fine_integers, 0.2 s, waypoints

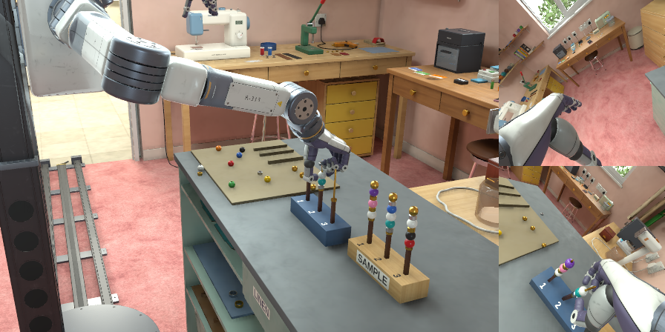R 522 -476 116, 0 0 -100, 96 29 0, 15, tips 17 26 106, 17 68 108, 6 43 73, -10 41 65, -22 40 58. L 500 375 385, 0 0 -100, -96 -29 0, 96, tips 15 12 123, 21 -106 124, 4 -106 125, -13 -107 122, -28 -104 102. Base. Camera -22 -1452 591, 33 87 -37, 93 -36 0
52179,-47613,11569,18672,25214,-23,1501,1713,2574,10623,1717,6825,10763,615,4325,7343,-1029,4063,6464,-2156,4007,5775,50014,37476,38486,25195,-18735,-5,9600,1503,1197,12309,2110,-10566,12424,399,-10619,12530,-1255,-10691,12154,-2815,-10436,10223,0,0,0

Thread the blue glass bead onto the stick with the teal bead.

52180,-47614,11669,18672,25213,-23,1541,1713,2585,10621,1732,6860,10773,615,4328,7391,-1029,4068,6631,-2165,4013,5862,50012,37476,38486,25194,-18735,-6,9600,1502,1196,12309,2111,-10564,12424,399,-10617,12531,-1256,-10692,12153,-2815,-10435,10223,1,15,-1
